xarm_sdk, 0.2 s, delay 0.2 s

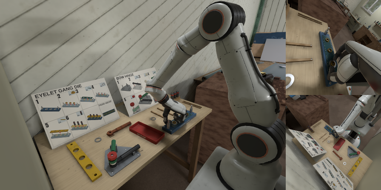R 456 -179 26, 0 -2 -100, -61 -79 2, 16, tips 24 40 155, 25 91 157, 9 63 94, -14 59 84, -31 57 76. Base. Camera 52 484 546, 66 -64 -39, -71 -71 -2
arm.set_servo_cartesian([455.9, -178.9, 25.9, 179.1, -0.3, -37.5])
arm.set_gripper_position(100)
arm.move_thumb(24.4, 39.6, 155.0)
arm.move_index(24.9, 90.9, 156.8)
arm.move_middle(9.0, 62.9, 93.7)
arm.move_ring(-13.9, 59.0, 83.7)
arm.move_little(-30.6, 57.4, 75.8)
base.move(0.0, 0.0, 0.0)

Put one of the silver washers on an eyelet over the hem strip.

arm.set_servo_cartesian([456.0, -178.6, 25.7, 179.1, -0.3, -37.0])
arm.set_gripper_position(80)
arm.move_thumb(24.4, 41.0, 154.5)
arm.move_index(24.9, 88.9, 156.3)
arm.move_middle(9.0, 62.9, 94.7)
arm.move_ring(-14.1, 59.4, 83.4)
arm.move_little(-30.2, 57.5, 75.9)
